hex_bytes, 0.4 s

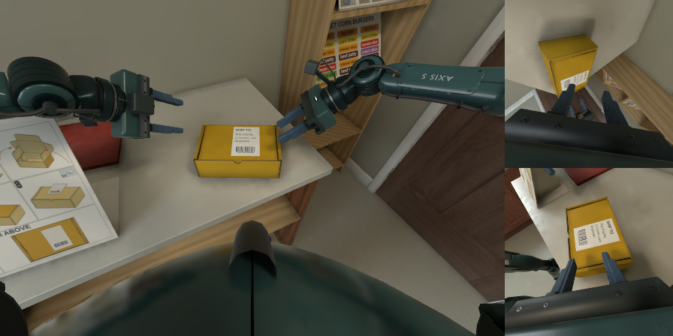R 77 339 408, -74 67 1, 2 0 100, 48. L -168 275 379, 55 62 56, 1 -67 74, 50. Base. Head 0 50. Camera 470, 0 77 64, 100 0 0

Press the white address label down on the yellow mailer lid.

71B7FA6438008008008CA8008008008008008008B8800800800800800
